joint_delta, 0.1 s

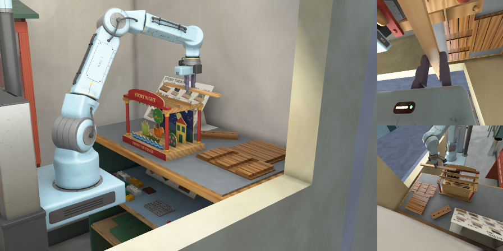R joints -26 28 -39 84 -8 88 50, 580 0 315, 0 -1 -100, 100 -2 0, 21. Torso joints 586. Camera -467 -1150 603, 64 71 -28, 75 -67 1

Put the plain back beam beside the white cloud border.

R477540514454514510540479
